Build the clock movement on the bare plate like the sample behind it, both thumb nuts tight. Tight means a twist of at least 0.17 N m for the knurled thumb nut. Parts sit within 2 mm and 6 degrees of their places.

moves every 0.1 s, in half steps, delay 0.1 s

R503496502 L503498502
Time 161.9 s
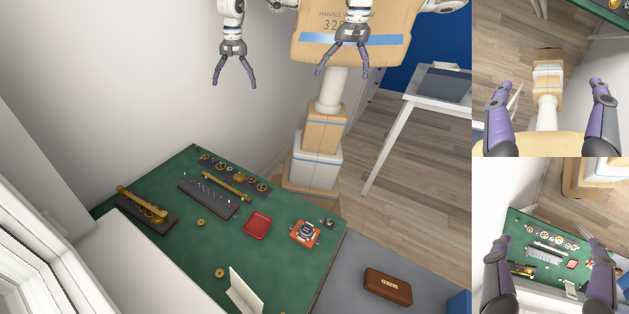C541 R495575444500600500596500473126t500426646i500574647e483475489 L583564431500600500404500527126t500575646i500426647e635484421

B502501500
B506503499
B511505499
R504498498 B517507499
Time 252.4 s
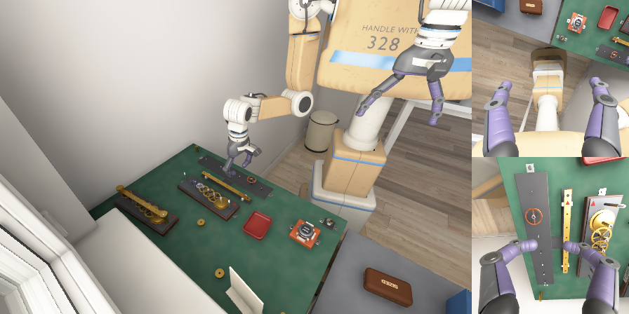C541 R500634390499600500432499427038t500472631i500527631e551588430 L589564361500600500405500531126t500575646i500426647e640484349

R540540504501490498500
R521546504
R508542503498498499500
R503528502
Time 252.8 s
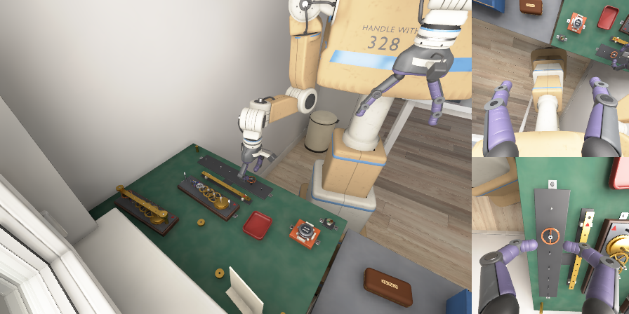C541 R509642391500600501438501422038t500472631i500527631e555588438 L589564361500600500405500531126t500575646i500426647e640484349

R502516501
R503508502
hold
hold
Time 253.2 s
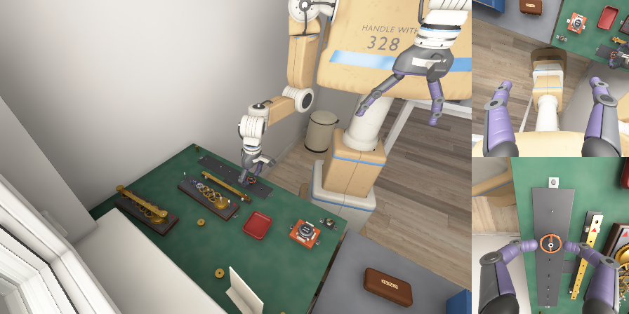C541 R509647391500600500438500421038t500472631i500527631e553589440 L589564361500600500405500531126t500575646i500426647e640484349

Rt500503500i500499500
R500496500t500507500i500495500
R499498497
Rt500504499i500495500
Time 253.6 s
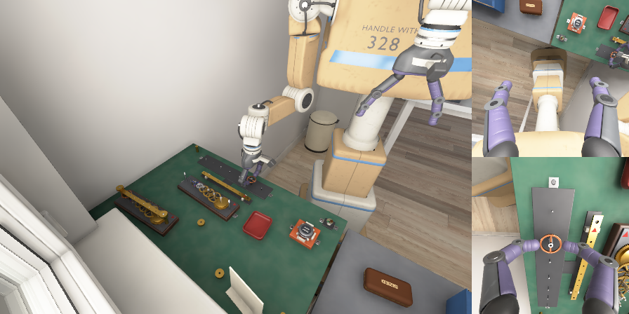C541 R509648391500600500438500421031t500477631i500524631e553589440 L589564361500600500405500531126t500575646i500426647e640484349

Rt500499499i500498499
Rt500501498i500495497
hold
R502496501t500503499i500495498
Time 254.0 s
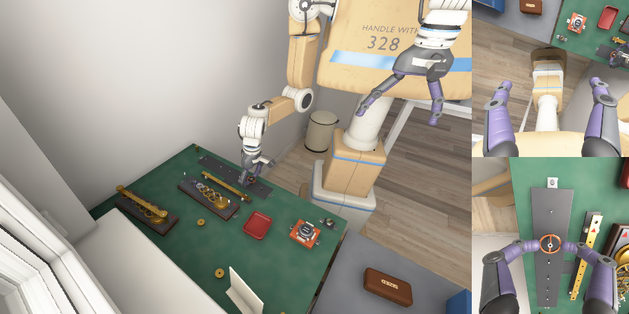C541 R509648390500600500438500421030t500476630i500523630e553589440 L589564361500600500405500531126t500575646i500426647e640484349

hold
R502490501
R502480501t500503499
R502462501
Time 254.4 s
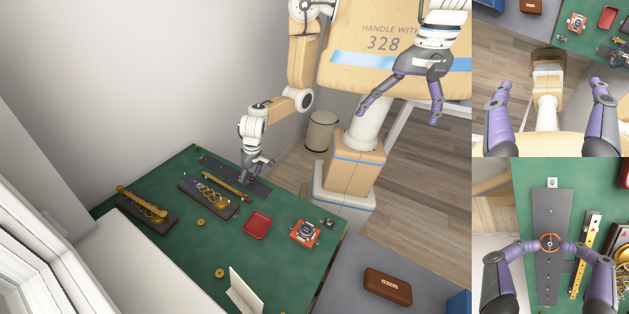C541 R508647391500600500438500421028t500477630i500521630e553589439 L589564361500600500405500531126t500575646i500426647e640484349

R500448500
R493444500e509496460
R481448500
R458460499
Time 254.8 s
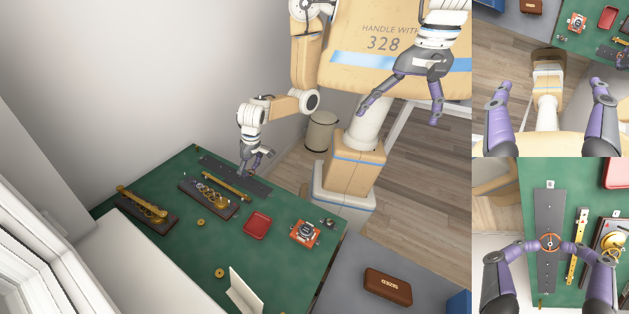C541 R507637390500600500438500421027t500477630i500521630e557588434 L589564361500600500405500531126t500575646i500426647e640484349

R436474500
R417486499
R403492500
R398496499
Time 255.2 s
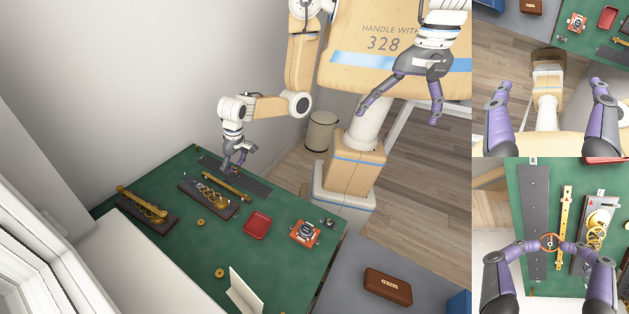C541 R491632390501600500438500421027t500477630i500521630e548587426 L589564361500600500405500531126t500575646i500426647e640484349

R398496499
R398494499
R401494499
R410496499
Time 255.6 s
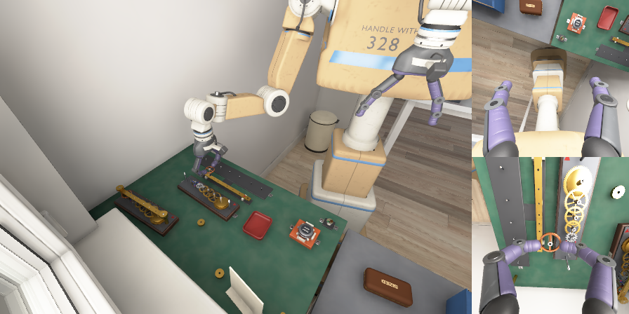C541 R471632389501600501438501421027t500477630i500521630e527582423 L589564361500600500405500531126t500575646i500426647e640484349

R427496499
R449498498498500503500
R471502501
R489504502
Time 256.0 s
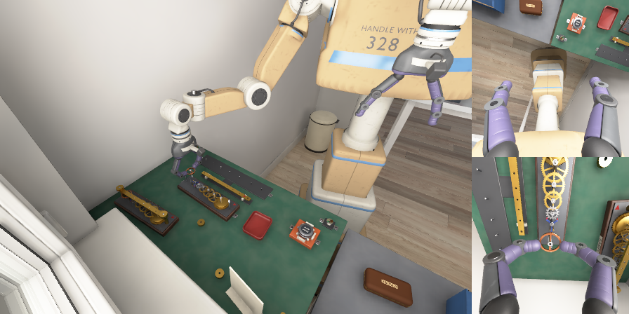C541 R454632388500600500438501421027t500477630i500521630e512575422 L589564361500600500405500531126t500575646i500426647e641484349

R499502502
hold
hold
hold
R505498503
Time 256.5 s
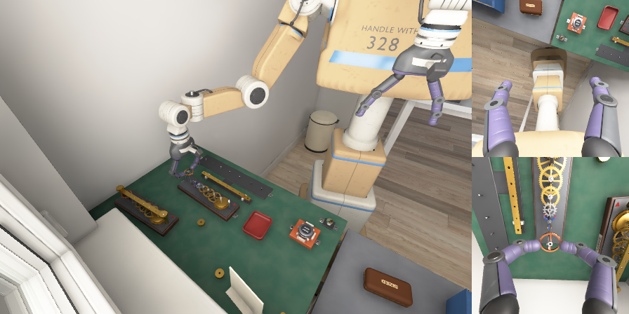C541 R452633388500600500438500421027t500477630i500521630e510574423 L589564361500600500405500531126t500575646i500426647e641484349

R507496504
R506496506
hold
hold
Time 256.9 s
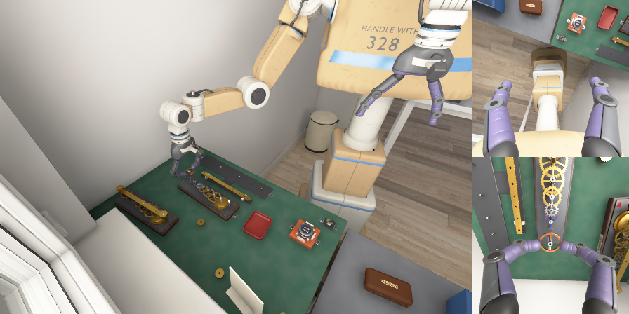C541 R453634389500600500438500421027t500477630i500521630e511575423 L589564361500600500405500531126t500575646i500426647e641484349

R502498501
R502500501
R504502500
R504502500
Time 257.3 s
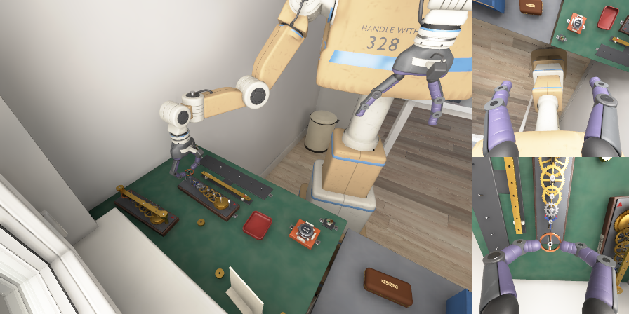C541 R453634389500600500438500421027t500477630i500521630e511574423 L589564361500600500405500531126t500575646i500426647e641484349

R503502502
R503502502
R503506502
R503506502
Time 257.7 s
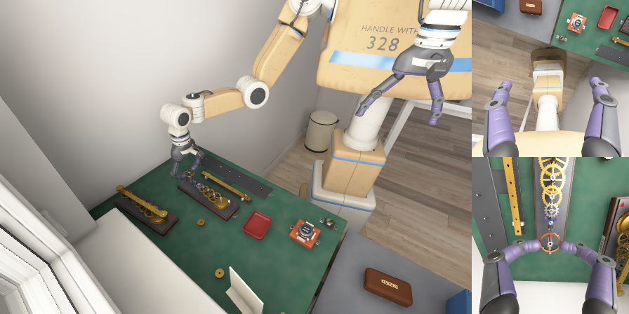C541 R453636389500600500438500421027t500477630i500521630e511575423 L589564361500600500405500531126t500575646i500426647e641484349

R503506502
R504506500
R504506500
R503508502
